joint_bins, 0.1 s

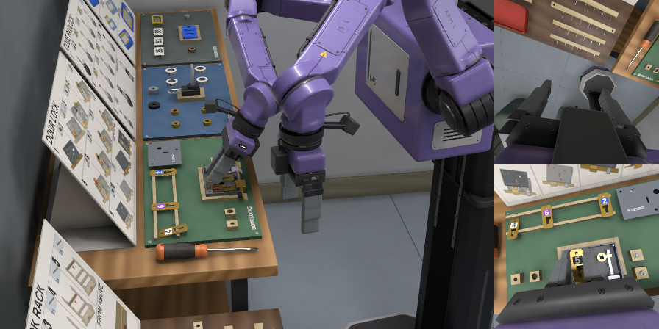R joints 100 30 65 120 -100 -90 -46, 485 -77 48, 54 -9 -84, -15 -99 0, 25. L joints 158 -15 -34 106 49 -77 -19, 446 381 243, 0 0 -100, 0 -100 0, 94. Torso joints 747. Base. Camera 818 1435 993, -22 -83 -51, -96 27 -1

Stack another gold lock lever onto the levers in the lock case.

128 128 128 128 127 128 128 0 128 128 128 128 128 128 128 255 128 128 128 128
